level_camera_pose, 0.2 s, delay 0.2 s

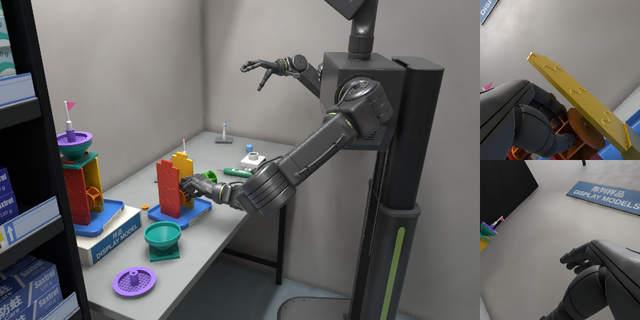R 50 318 1487, -71 65 -29, -60 -76 -24, 81, tips 13 -10 103, 18 89 104, 3 90 105, -11 90 102, -24 88 86. L -166 587 1083, -77 59 26, 51 80 -31, 12, tips 12 -27 105, 20 -52 105, 6 -51 105, -9 -34 55, -19 -34 49. Base. Camera 675, 0 40 92, 100 -1 0
R513580622429565471440424476081t500500500i500500500m500500500r500500500l500500500 L459647521423559526551580469012t500500500i500500500m500500500r500500500l500500500 B500500500

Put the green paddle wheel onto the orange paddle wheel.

R513579622 L463644519423559526551580469012t500501500r500500501l501501501
